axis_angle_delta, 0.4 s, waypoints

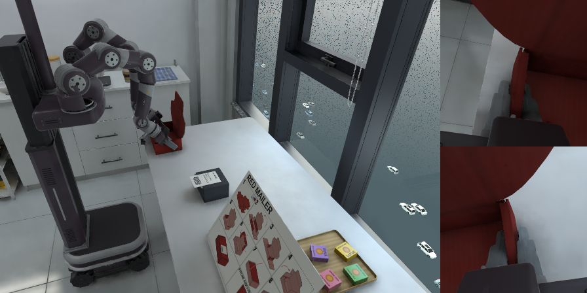R 438 -96 35, 65 0 -76, 0 -100 -1, 14. L 436 115 24, 62 0 -79, 0 -100 0, 13. Base. Camera 226 -1389 838, 29 80 -53, 94 -33 1

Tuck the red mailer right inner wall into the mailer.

right position: 0.0 -0.1 -0.9; rotation: -0.51 0.58 -0.64 0.8; gripper: 1.3
left position: 0.1 0.2 -0.3; rotation: -0.07 -0.99 -0.13 1.9; gripper: 0.4
base: 0.0 0.0 0.0
